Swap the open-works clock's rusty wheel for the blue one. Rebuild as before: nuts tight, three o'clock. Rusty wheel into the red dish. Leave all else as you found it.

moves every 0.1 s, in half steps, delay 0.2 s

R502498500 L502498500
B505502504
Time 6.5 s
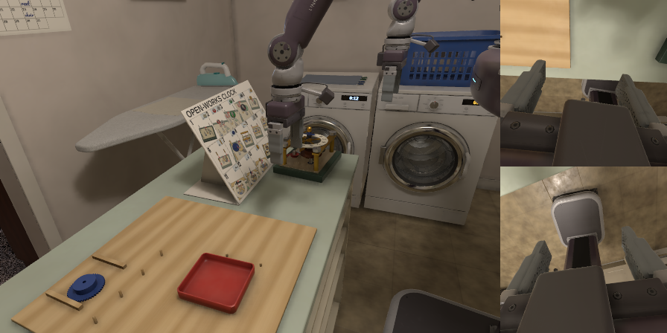C526 R597563474500600500554500584094e627443466 L515578414501600500554499584094e555466399

B516506513
R498500500 B529510523
B535512527
B532511524
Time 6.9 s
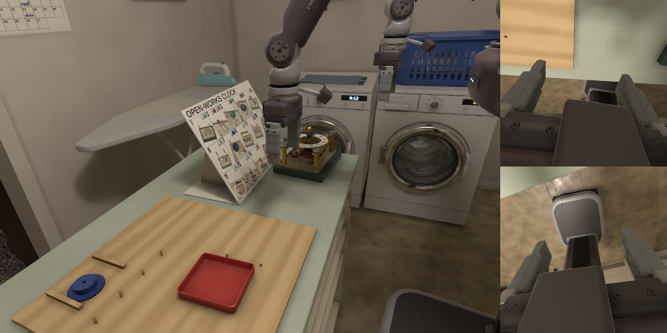C526 R590562473500600500551500586094e618443467 L510577410500600500551500586094e549466397

B519506514
hold
hold
hold
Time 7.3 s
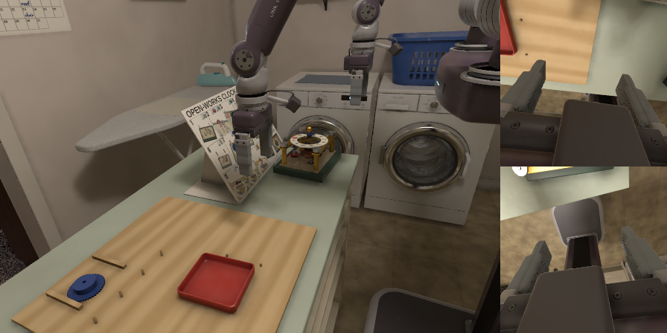C526 R574563472501600500547499588094e606443467 L497579406502600500547499588094e540466394

hold
hold
hold
hold
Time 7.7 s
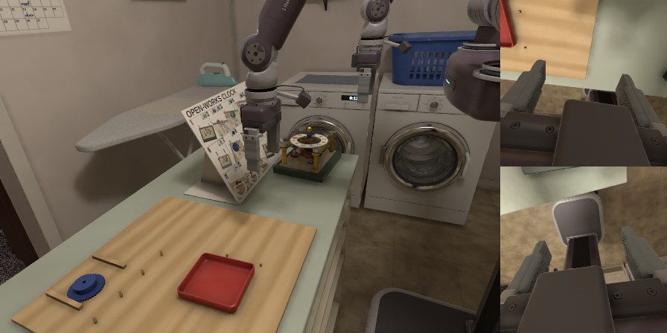C526 R577562472500600500547500588094e606443467 L500578406501600500547499588094e540467394

hold
hold
R503500505500498500492 L506496503500500500495
R499508526500492500500 L514500525500504500500
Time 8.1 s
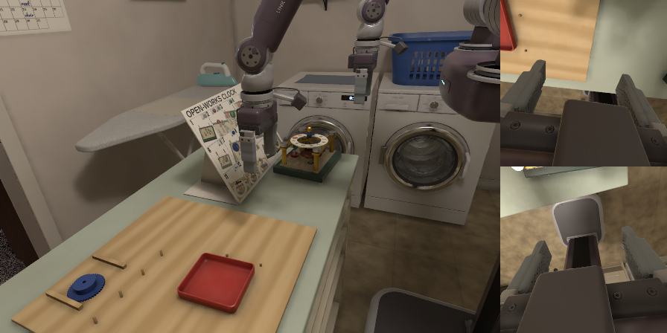C526 R577562472500600500547500588094e607443467 L499578406501600500547499588092e540466394

R496514552500484500482 L525500550500508500492
R497522577500476500500 L539500571500510500500
R499526591500470500487 L551498583500512500492
R500528598502468502500 L556498590500512500500
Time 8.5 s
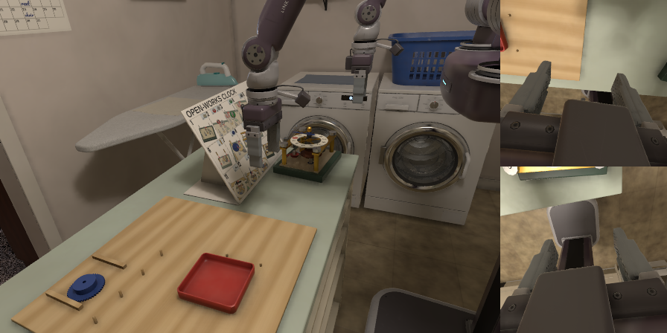C526 R575565482501600500537500593074e604446473 L504579415501600500551499586081e543466400

R500528598502468502488 L554498590502514500492
R498528597502468500500 L552498587502514500500
R495528599502466500487 L554498590502514500491
R496528597502468500500 L552500589500514500500
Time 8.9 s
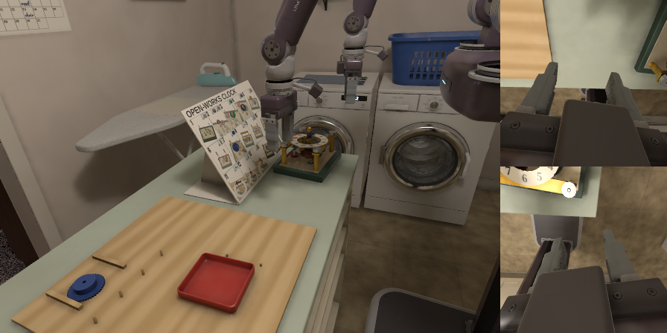C526 R575572503500600499514501599049e602453487 L515578434500600500559500581065e549465412

R496526595502468500493 L552500589500514500492
R499522581502472500500 L552498589502512500500
R498518563504478501500 L554498588502512498492
R499508535 L552500587502514498500
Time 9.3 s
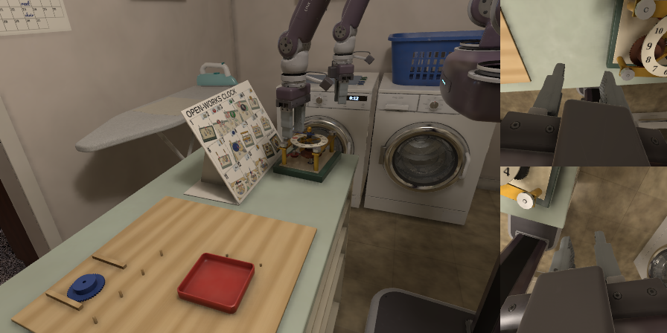C526 R574578523500600498490502600029e601461500 L526579454500600499567501574048e557466424

R500500510502496500500 L552500587502514500492
L552498587502514500500
L551498585502514500495
L543498575502512500500
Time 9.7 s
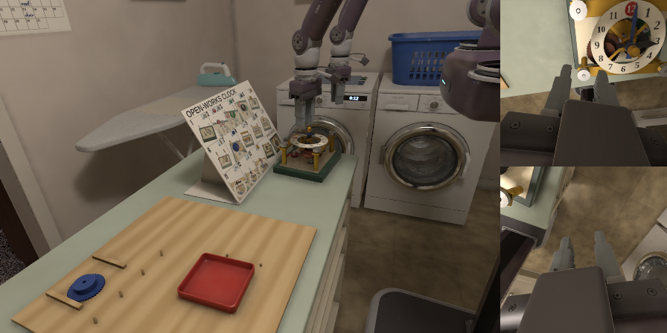C526 R574579528500600500485500599029e601463503 L539579475499600499575501566027e565470434

L534500557502508498500
L518498532502504498500
L506498509
R501498496
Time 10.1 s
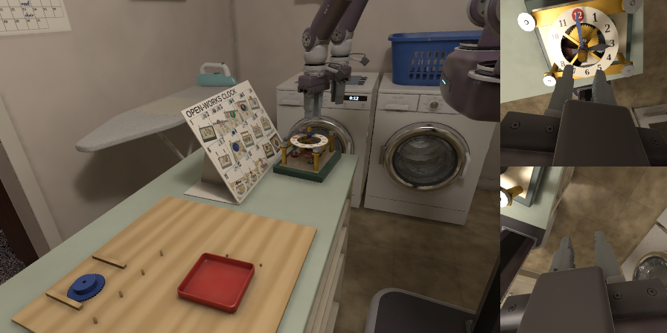C526 R574579528500600500485500599029e601463503 L544579485500600500578500562027e570475440

hold
hold
hold
L501498496
R501496496 L501496494
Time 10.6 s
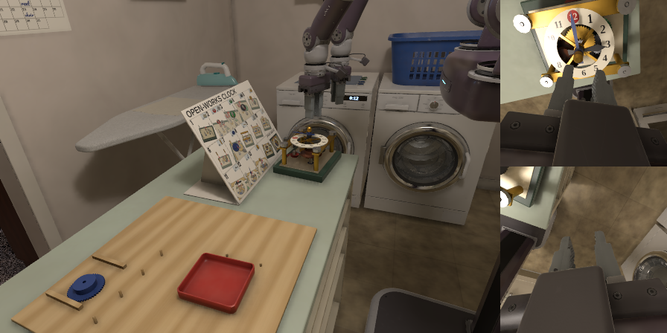C526 R574579528500600500485500599029e601463503 L544579486500600500578500562027e570475440

hold
hold
L500498498
hold
L496510497
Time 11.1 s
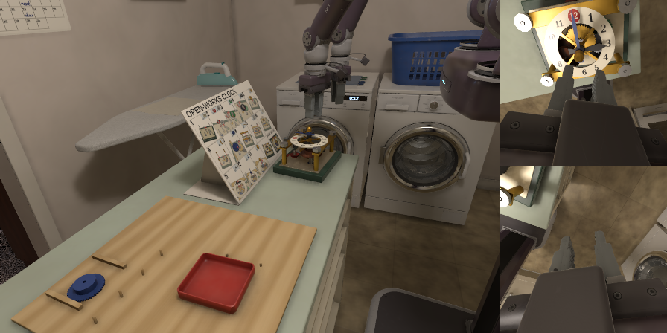C526 R574579527500600500485500599029e601463502 L544579485500600500578500562027e570475440

L488534498
L486550497
L490554498
L494540497
